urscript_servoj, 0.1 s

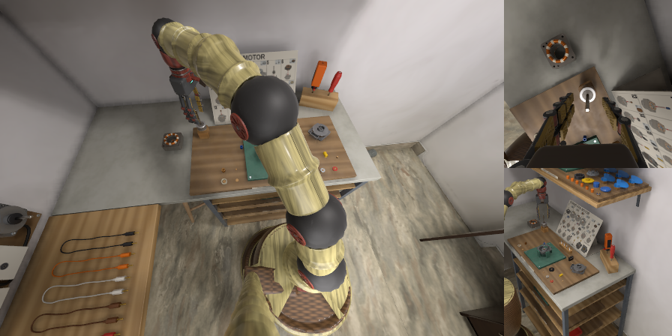R joints -39 29 11 61 0 79 -36, 573 448 158, 0 0 -100, 97 -26 -1, 60. Torso joints 24. Camera 42 199 676, 47 1 -88, 3 -100 0
servoj([-0.6864, 0.5037, 0.1929, 1.0614, 0.0069, 1.3776, -0.6242])
rq_move(139)
set_torso([0.024])

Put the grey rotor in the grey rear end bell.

servoj([-0.6866, 0.5013, 0.1980, 1.0679, 0.0070, 1.3679, -0.6242])
